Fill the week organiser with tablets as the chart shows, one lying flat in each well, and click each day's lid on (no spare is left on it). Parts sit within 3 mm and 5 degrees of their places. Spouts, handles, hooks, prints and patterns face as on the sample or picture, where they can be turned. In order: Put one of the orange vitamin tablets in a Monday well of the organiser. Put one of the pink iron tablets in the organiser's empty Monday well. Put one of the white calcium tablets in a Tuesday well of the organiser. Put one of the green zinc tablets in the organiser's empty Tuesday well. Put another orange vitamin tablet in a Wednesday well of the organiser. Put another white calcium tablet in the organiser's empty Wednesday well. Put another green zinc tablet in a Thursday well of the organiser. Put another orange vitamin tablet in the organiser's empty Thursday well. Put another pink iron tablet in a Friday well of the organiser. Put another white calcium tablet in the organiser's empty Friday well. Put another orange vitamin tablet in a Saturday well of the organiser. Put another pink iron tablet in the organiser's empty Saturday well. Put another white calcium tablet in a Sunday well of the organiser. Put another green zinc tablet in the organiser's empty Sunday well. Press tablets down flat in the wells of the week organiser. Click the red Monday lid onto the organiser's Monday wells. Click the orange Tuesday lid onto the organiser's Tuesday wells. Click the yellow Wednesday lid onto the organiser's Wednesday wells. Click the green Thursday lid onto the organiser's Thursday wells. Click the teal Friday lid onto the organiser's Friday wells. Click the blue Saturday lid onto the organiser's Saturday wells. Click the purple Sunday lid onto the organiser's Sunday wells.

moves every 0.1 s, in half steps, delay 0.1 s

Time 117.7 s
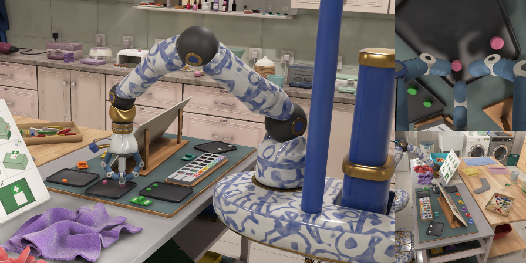C515 R450643636500600501492499600024t500480633i517510633m483510632e499538587

R499520497e490516497
R500520500e490514497
R502512501e494508499
R502504501
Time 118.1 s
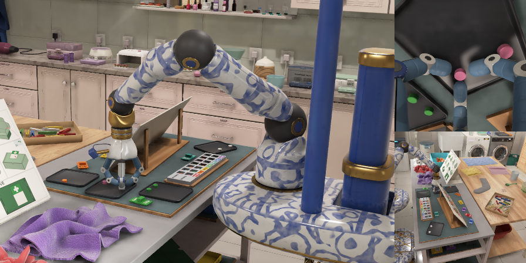C515 R450647635500600500492500600024t500480632i517510632m483510632e498540587

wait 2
Rt500505501i496498501m504498501
hold
Rm504498500
Rt500504500i496498500m504497500
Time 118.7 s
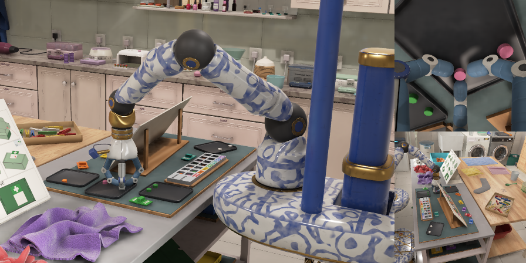C515 R450647635500600500492500600017t500483633i514508632m486509632e498540586

Rt500504500i496498500m504497500
Rt500504500i496498500m504497500
Rt500501498i497498498m503498498
Rt500504496i493496494m507496494
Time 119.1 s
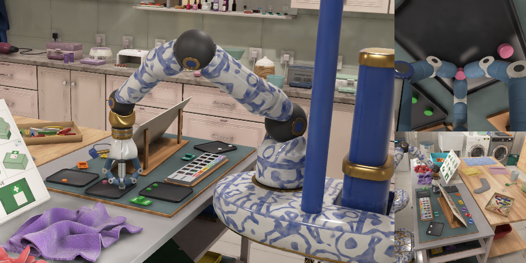C515 R450647635500600500492500600011t500487633i512507633m489507633e498540586

Rt500507495i490494492m510494492
R500502500m509495493
R500492500t500506496i491495494
R502476501
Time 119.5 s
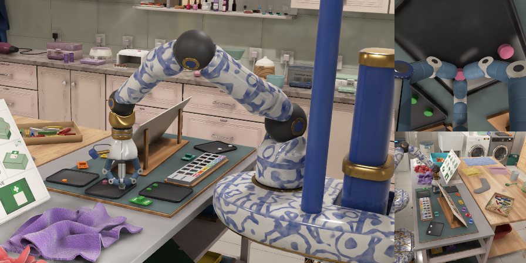C515 R450647635500600500492500600009t500487631i511506631m490506631e498541586

R522462500500496500500
R555456499500490500500
R581462504500486500500
R596474514500484500500e558442510
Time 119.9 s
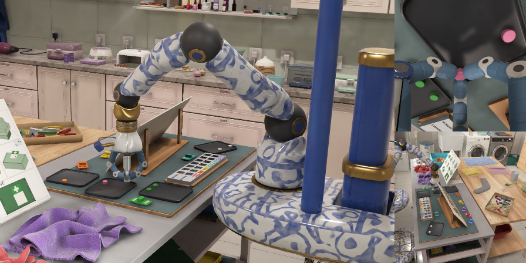C515 R455641635500600500489500599009t500487631i511506631m490506631e503534586

R597486534500482500500e547452522
R589494555500482500500e529464540
R580500573498484499500
R572502582501484498500
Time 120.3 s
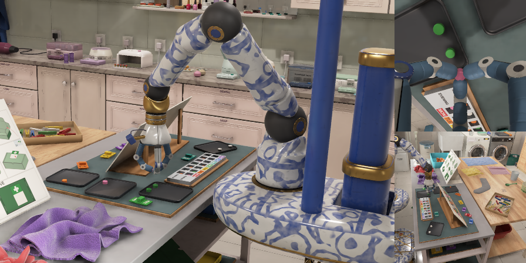C515 R475637642499600500477500597009t500487631i511506631m490506631e514523591

R566504586501484498500
R565504588501484498500
R565506588500484500500e492498563
R565506588500482500500
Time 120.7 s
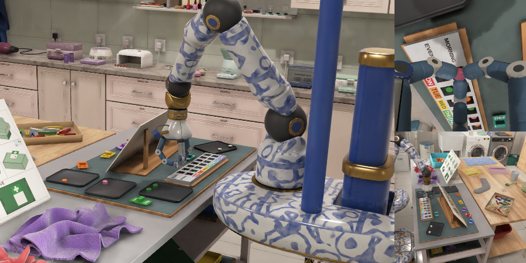C515 R488638657500600499467500594009t500487631i511506631m490506631e514520606

R563504587502484501500
R563504587502484501500
R563506587503484499500
R561508583501484498500
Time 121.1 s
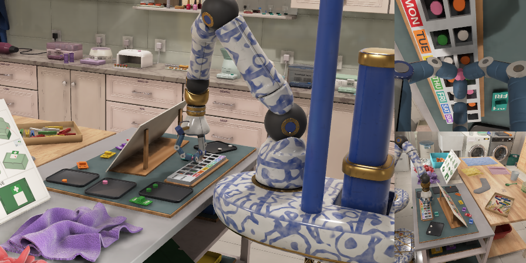C515 R504639678499600499454500589009t500487631i511506631m490506631e514520621

R553512572500486500500e493518562
R544516559502488501500e493518553
R527520539503492499500e495516540
R512522520e495512527
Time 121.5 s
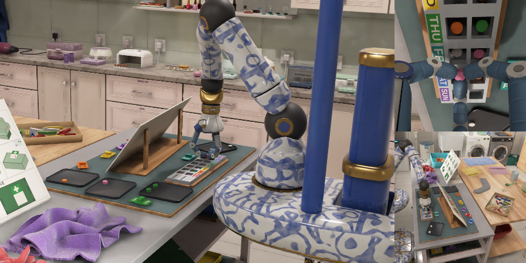C515 R515642694500600499445500583009t500487631i511506631m490506631e513523635

R504518505e494508512
hold
hold
hold
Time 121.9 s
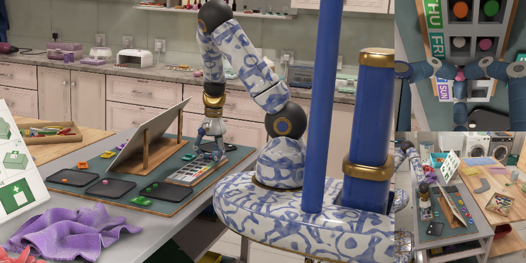C515 R517644696500600500443500582009t500487631i511506631m490506631e512525638

R500500500
hold
hold
hold
R500500500
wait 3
Rt500504499i494496496m506497497
Rt500501500i498499499m502499499
Rt500499500i501500500m499500500
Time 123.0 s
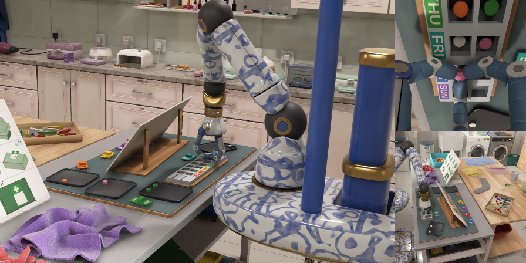C515 R517644696500600500444500583009t500487631i511506631m490506631e512525638

Ri501501500m499501500
Rt500498500i501501500m498501500
Rt500497500i502501500m498501500
Rt500496500i503502500m497502500
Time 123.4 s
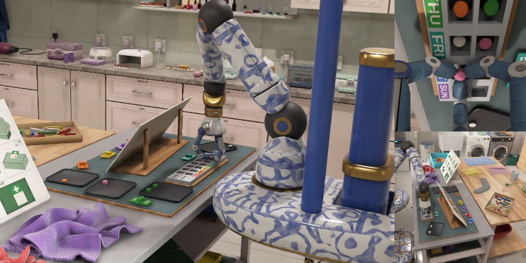C515 R517644696500600500444500583012t500485631i512507631m488507631e512525638

Rt500496500i504502500m496502500
Rt500497500
Rt500498500
hold
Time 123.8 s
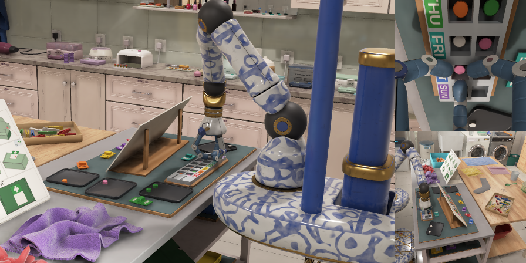C515 R517644696500600500444500583020t500481631i516509631m485509631e512525638

Ri501501500m499501500
Rt500501500
hold
R500496500i499500500m501500500
R501486503500504500500i499499500
R504474509498514499500t500500501i500500501m500500501
R516468535498534499500t500499501
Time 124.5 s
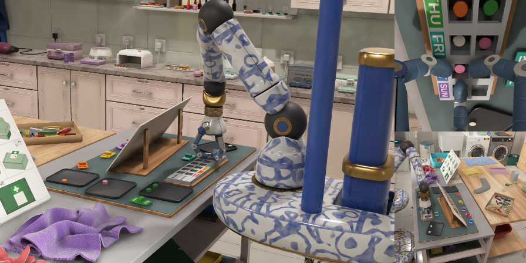C515 R517643697500600500445500583021t500481631i516510631m485509631e512524638

R526468563497552496500t500499501m499500501
R534480583497564494500i501500501m499500501
R537494589498566495500
R539502590498564495500e479560570
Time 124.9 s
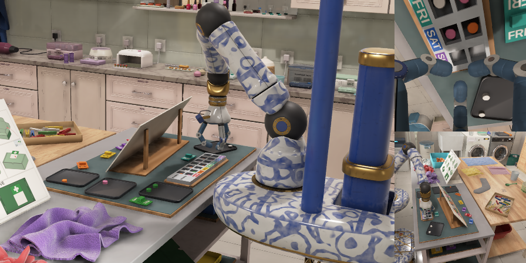C515 R521637706501600498470502595022t500481632i516510632m484509632e510528643

R536510579498560495500e483562568
R524528558500548496500e488554554
R512538533502534496500e491542536
R505536512503518499500e493526519
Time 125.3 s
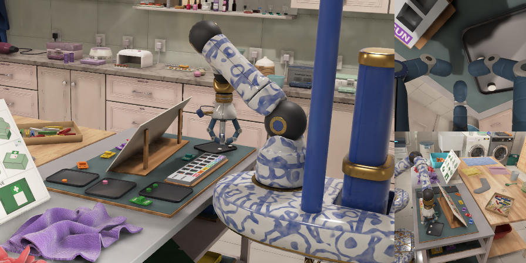C515 R529640724504600495519504598023t500480632i517510632m484510632e506541658

R501524503
R500512500
hold
Ri501501501
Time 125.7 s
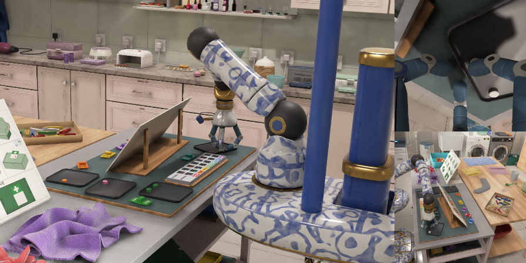C515 R530645726504600496527503596022t500480632i517509632m484510632e505545660

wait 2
R497502501i501502502
R495502504
R492502507i502502502
R489502508
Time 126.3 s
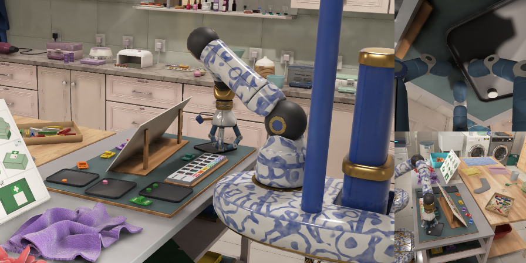C515 R529645727504600496527503596022t500480632i516510632m484510632e505545660

R490502506
R494500503i503501503
R496494503
R495490504i503502503
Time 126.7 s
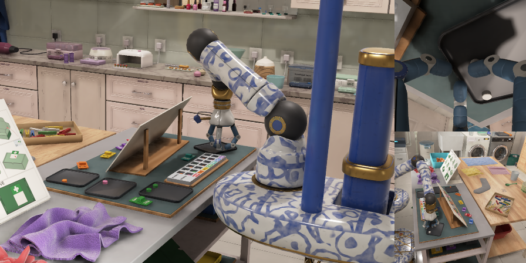C515 R527645728504600496527503596022t500480632i516510632m484510632e505546661

R485492515504500505500i502501501
R477498522509500509500i500500499
R483506516i499499498
R495512506
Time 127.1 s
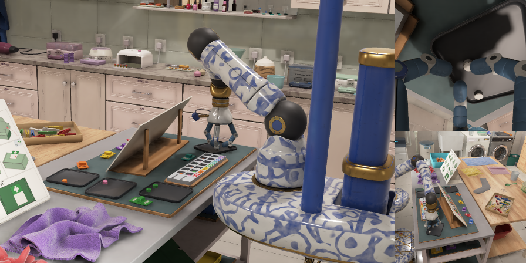C515 R524644731501600499527501596024t500480632i519511634m484510632e506545661

R499518502
R500520500
hold
R501504498m499501501
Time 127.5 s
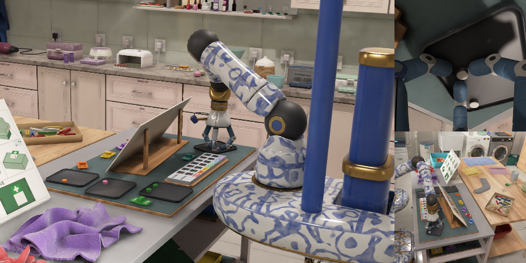C515 R523647732500600500526500596023t500480632i518510632m484509632e506547662

Ri500500501
hold
Rt500499501
Rt500503501i498499501m501499501
Rt500504501i497498501m503498501
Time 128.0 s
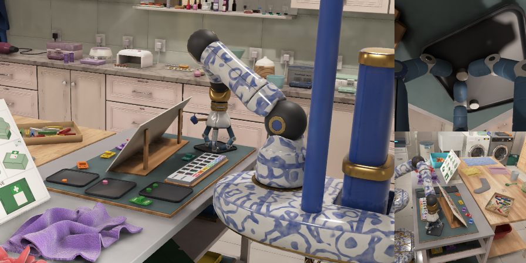C515 R524647732500600500526500596023t500480632i517510632m484510632e506547662

Rt500504501i496498501
Rt500504500i496498500m504498500
Rt500504500i496498500m504498500
Rt500504500i496498500
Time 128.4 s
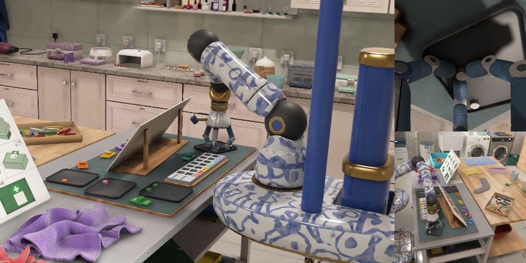C515 R524647732500600500526500596014t500485632i513508632m487508632e506547662

Rt500500499i499499499m501499499
Rt500502497i495497496m505497496
Rt500505496i491495494m509495494
Rt500506496i491495494m509495494
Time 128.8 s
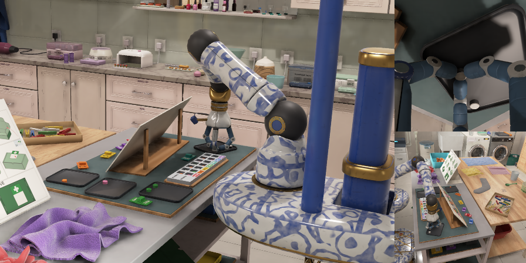C515 R524647732500600500526500596011t500487632i512507631m488507631e506547662

R500498500
R500486500
R498468495500494500500
R493454478500470500500e503466468
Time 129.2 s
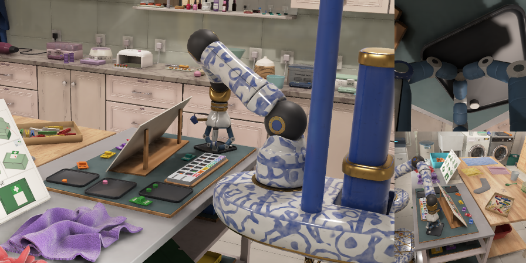C515 R524647732500600500526500596009t500487631i511506631m489506631e506546662

R485450459500448500500e506452454
R478464439500438500500e509446444
R472482427500434500500e510448442
R472502423500434500500e510456446
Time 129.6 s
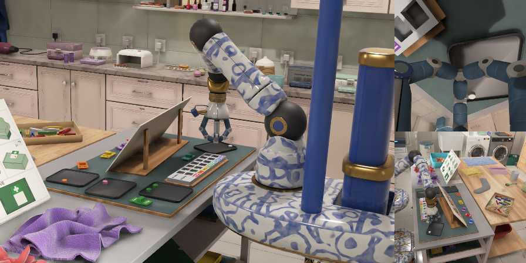C515 R521638724500600500495500600009t500487631i511506631m489506631e507537653

R474514428499438502500e510466455
R479526444497448501500e507482477
R485532463498460499500
R493530483500478500500
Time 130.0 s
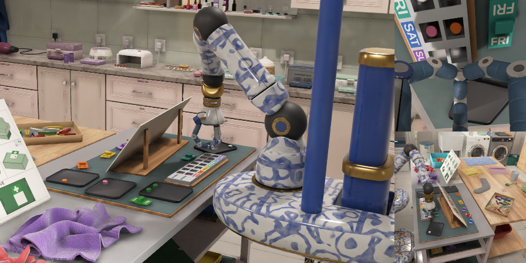C515 R515640709500600500452500588009t500487631i511506631m489506631e509529644

R498524495500492500500
hold
hold
R500500500500500500500
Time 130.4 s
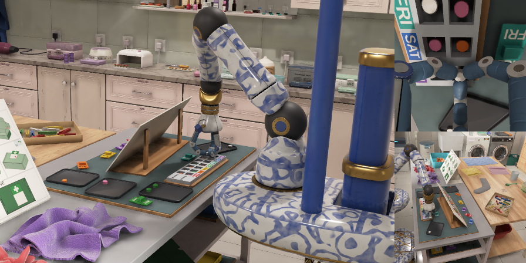C515 R514644707500600500443500582009t500487630i511506630m489506630e509530644

hold
hold
hold
R500500500
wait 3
Rt500505498i493496495m507495495
Rt500502499i496498498m503498498
Rt500499500i500500501m500500501
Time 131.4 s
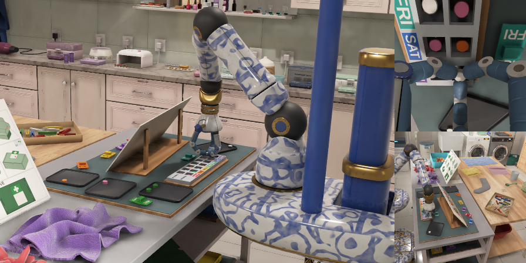C515 R514644707500600500443500582009t500487631i511506631m489506631e509530644

Ri501500500m499501500
Rt500498500i502501500m499501500
Rt500498499m498501499
Rt500497500i503502500m497502500
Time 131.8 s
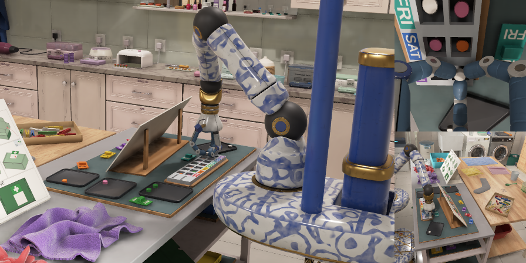C515 R514644707500600500443500582012t500486631i512506631m488507631e509530644

Rt500497500i503502500m497502500
Ri503502500
hold
hold
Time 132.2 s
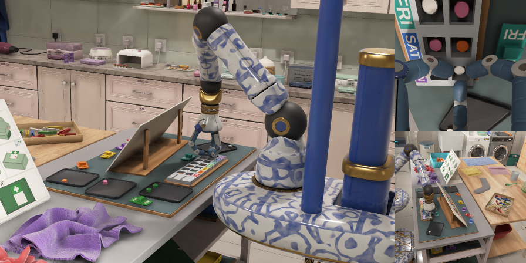C515 R514644707500600500443500582019t500482631i515508631m485509630e509530644

hold
Ri499500500
hold
Rm499500501
R498492495
R496480487
R490474459i501500501
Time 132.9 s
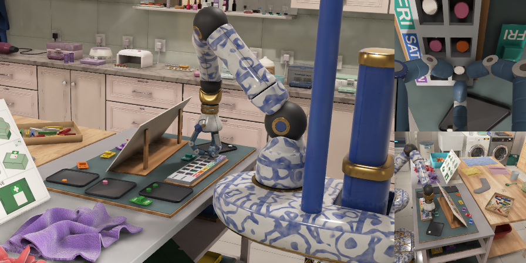C515 R514644706500600500443500582019t500482631i515509630m485509631e509529644

R480476425t500499501i502501501m499501501
R474482401502500501500i502501501
R472488393t500499501i501501501m499501501e527462417
R471490390t500499501i501501501e529468418
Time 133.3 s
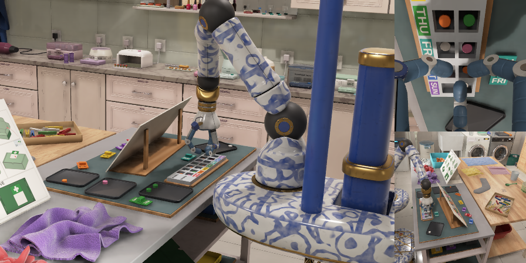C515 R511639695500600501443499582021t500481631i516509631m484509632e513522631

R468492391500502500500e533472423
R465492394502502501500e536474426
R461492397e536480431
R448494401e527490435
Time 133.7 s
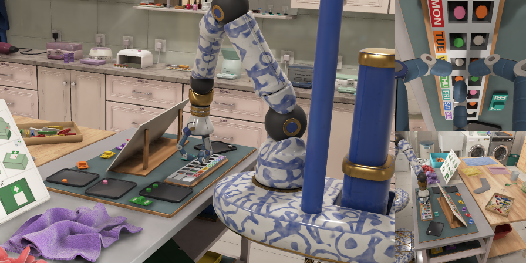C515 R504637670499600503444497583023t500480632i517510632m483510632e521515614

R434494410500498500500e512502438
R421492421501498503500e496510442
R411492432501500503500
R409496442
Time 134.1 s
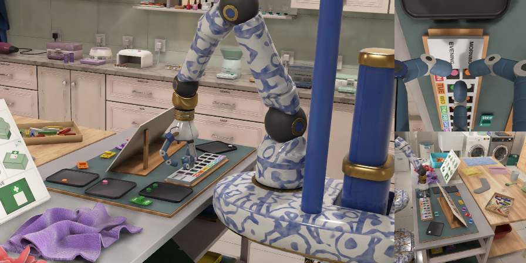C515 R490636650498600504443495582023t500480632i517510632m483510632e524515600

R407502450501500503500
R430522470
R461544493
R484548505
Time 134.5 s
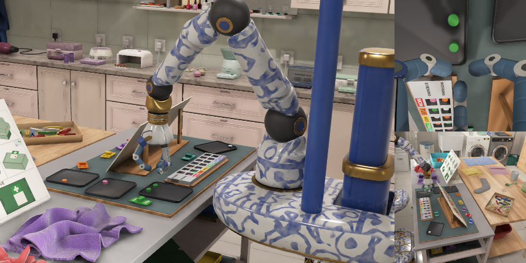C515 R472637639497600506444494582023t500480632i517510632m483510632e517521592

R495536504
R499520502
R501508503
hold
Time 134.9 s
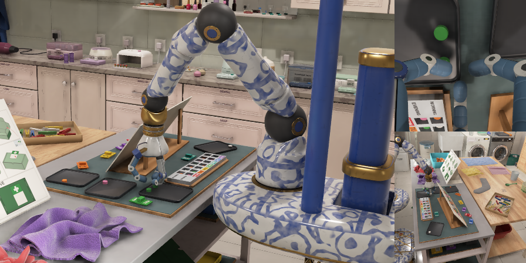C515 R470645640497600505444494582023t500480632i517510632m483510632e510525593

Rt500499501
hold
hold
R504502497
R505502494
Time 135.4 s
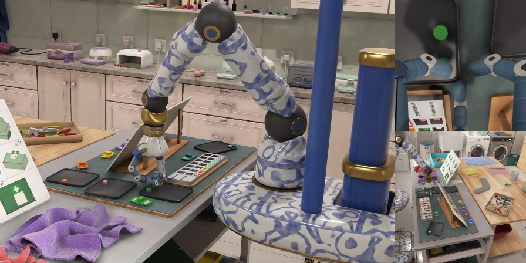C515 R470645640496600505444494582023t500481632i517510632m483510632e510525594

R513502489
R517502484t500498502
R516502486
R514502491
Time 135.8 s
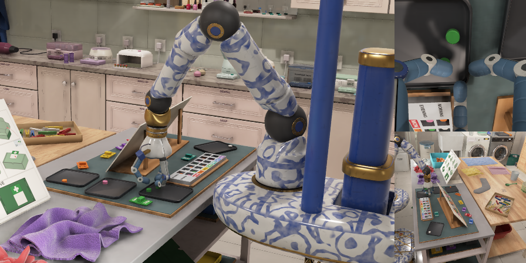C515 R473645638496600505444494582023t500481632i517510632m483510632e512524593

R507498495t500497502
R505492496e507500490
R509490487496500495500t500498502
R518494473490500493500t500501500
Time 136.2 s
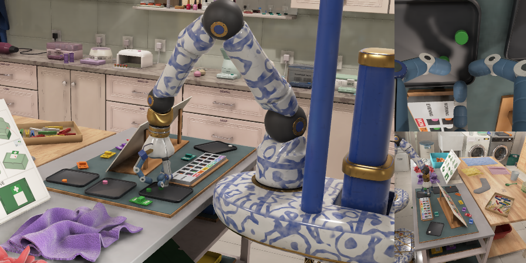C515 R475644636497600505444494582024t500479633i517510632m483510632e514523592

R516502477492500494500
R510510489t500501499
R502516496498500499500t500501499
R500520500
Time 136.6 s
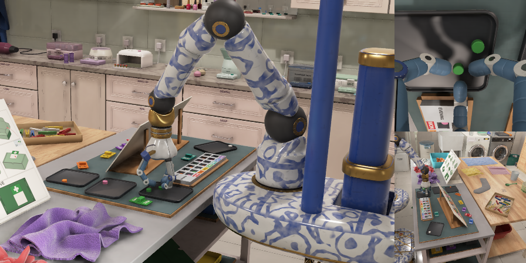C515 R477645632500600500443500582024t500480633i517510632m483510632e515522591

R499514502
hold
Ri500500501
Rm499501501
Rt500501500m500500501
Rt500505500i496498501m503498501
hold
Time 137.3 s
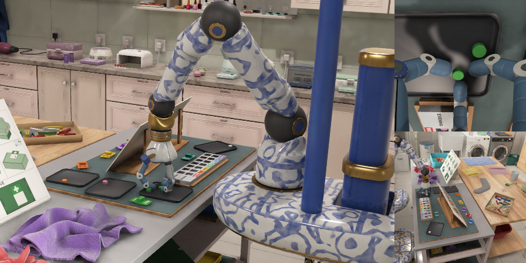C515 R477647632500600500443500582023t500480632i517510632m483510632e513524592

R500504500t500504500i496498500m504498500
Rt500504500i496498500m504498500
Rt500504500i496498500m504498500
Rt500501500i499499500m500500501
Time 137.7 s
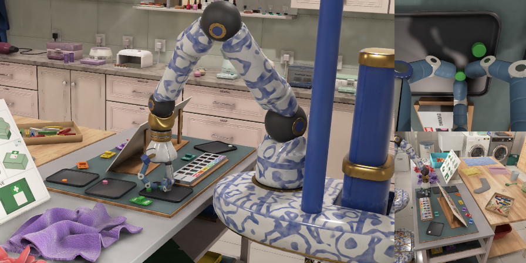C515 R477647632500600500443500582013t500486632i512507632m487507632e513524592

Rt500501499i497498498m503499498
Rt500504497i494496495m507496495
Rt500506495i490494493m510494493
Rm509495494
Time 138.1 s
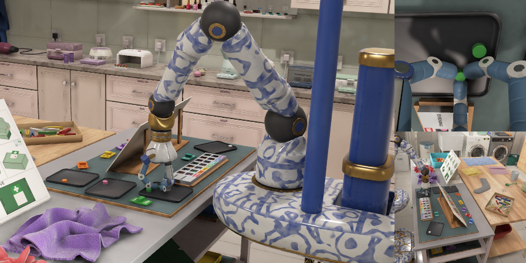C515 R477647632500600500443500582010t500487632i511506631m489506631e513524592

R500488500i491495494
R501470503
R513456523t500505497
R529452549
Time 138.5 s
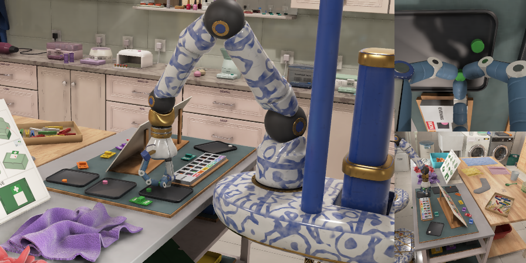C515 R478643633500600500443500582009t500488631i511506631m489506631e515522592

R544462572e520478535
R552480587
R556494592
R557498595
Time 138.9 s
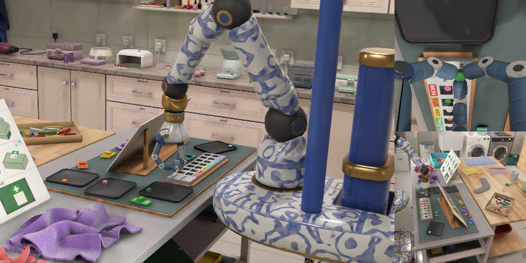C515 R487637649500600499443500582009t500488631i511506631m489506631e520517600

R557498595
R557500595e487506556
R557500595502500501500e483510559
R555500594
